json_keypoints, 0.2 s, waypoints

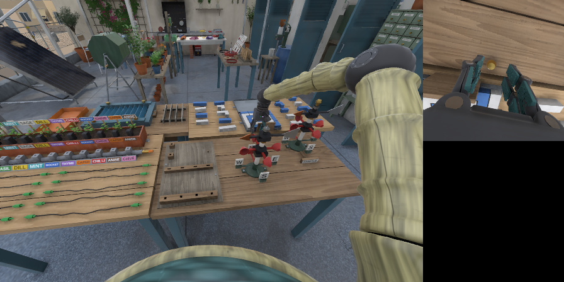R 920 -287 74, -2 1 -100, -2 100 1, 49. Base. Camera 136 -1 676, 75 0 -66, 1 -100 0
{"arm": {"points": [921.7, -288.1, 194.4, 920.3, -321.0, 74.0, 919.1, -252.5, 74.8]}, "base": [0.0, 0.0, 0.000]}

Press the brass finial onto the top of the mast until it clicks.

{"arm": {"points": [925.5, -286.4, 188.3, 926.3, -319.4, 68.0, 924.0, -251.0, 68.7]}}
